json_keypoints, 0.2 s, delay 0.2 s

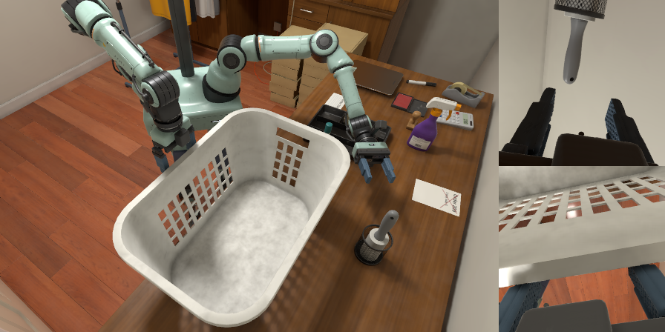R 416 -54 247, 0 0 -100, 71 -71 0, 94. L 545 499 182, 98 -19 0, 19 98 0, 56. Camera 1023 20 865, -65 13 -75, 20 98 0
{"right": {"points": [415.9, -54.7, 366.5, 375.3, -14.1, 246.7, 456.1, -94.6, 246.3]}, "left": {"points": [427.1, 521.9, 182.1, 552.1, 536.6, 182.3, 537.8, 462.0, 182.3]}}

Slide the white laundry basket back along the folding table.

{"right": {"points": [445.1, -24.4, 366.7, 404.5, 16.1, 246.9, 485.3, -64.3, 246.5]}, "left": {"points": [426.8, 522.3, 182.7, 551.8, 537.0, 182.9, 537.5, 462.5, 182.7]}}
